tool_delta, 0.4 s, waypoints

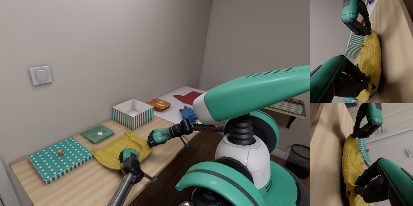R 9 585 733, -47 80 37, -84 -28 -46, 0, tips 16 38 124, 21 51 126, 5 50 126, -12 47 122, -27 49 110. L -106 583 587, -46 81 37, -24 28 -93, 0, tips 16 -41 124, 22 -54 127, 5 -50 125, -12 -46 122, -27 -49 110. Base. Camera 648, 2 41 91, 100 -5 0

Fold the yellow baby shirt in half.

R508496500489480500500t506543474i496473486m499486492r500500500l500501500 L509505500511479500500t505457473i496529485m500513493r500500500l500499500 B500500500
